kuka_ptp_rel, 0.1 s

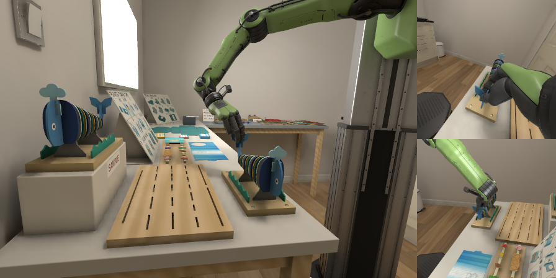R joints -62 79 62 64 68, 185 -521 127, -6 41 -91, 89 44 13, 0, tips 16 41 124, 22 55 125, 4 54 124, -10 40 66. Torso joints 824. Base. Camera 904 -457 250, -96 -22 -18, -23 97 3

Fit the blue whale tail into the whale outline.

GRIP(2.0)
SET_thumb({thumb_x -0.5, thumb_y -6.7, thumb_z 1.5})
SET_index({index_x -0.2, index_y 4.3, index_z 1.0})
SET_middle({middle_x -0.2, middle_y 4.0, middle_z 1.1})
